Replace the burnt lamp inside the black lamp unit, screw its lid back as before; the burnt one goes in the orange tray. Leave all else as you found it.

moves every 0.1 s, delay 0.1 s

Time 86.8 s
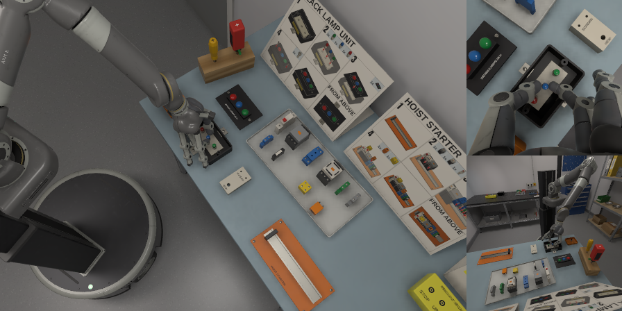C571 R481811375541591487468501405014t500482675i530599675m500519678r470602674e384683410

Ri500515491m500505500r500515489
Rt500496500i500514490r500514490
Ri500513490r500511491
Ri500510492
Rt500499500i500507494r500505496
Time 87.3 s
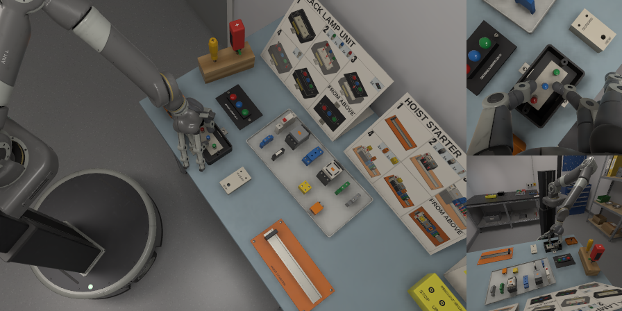C571 R481811375541591487468501405029t500473675i530618663m500526678r470620661e384683410

R500496500
R500489500
R501483501500498500500i500502498
R502480502500494501500i500503497
R504481504500488502500
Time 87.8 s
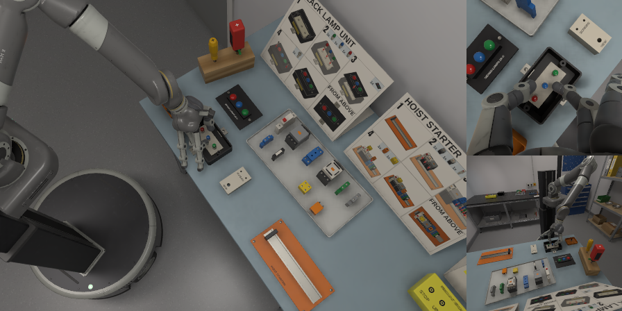C571 R481807375541590488470501405030t500472676i530622659m500526678r470625657e382680409

R507484506500482503500
R508489508501480504500
R508492508501482504500
R505495506500488503500
R502497503500494501500
